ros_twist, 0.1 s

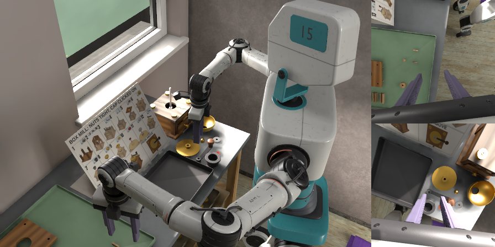R 379 -167 122, 0 0 -100, -6 -100 0, 40. L 470 400 227, 0 0 -100, -100 3 0, 64. Base. Camera 137 1009 1215, 18 -74 -65, -97 -24 0

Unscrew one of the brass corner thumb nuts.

right_twist: {linear: {x: 0.169, y: -0.082, z: 0.056}, angular: {x: 0.02, y: -0.03, z: -1.96}}
right_gripper: {position: 0.038}
left_twist: {linear: {x: 0.000, y: 0.000, z: 0.000}, angular: {x: 0.00, y: 0.00, z: 0.00}}
left_gripper: {position: 0.064}
cmd_vel: {linear: {x: 0.000, y: 0.000}, angular: {z: 0.00}}
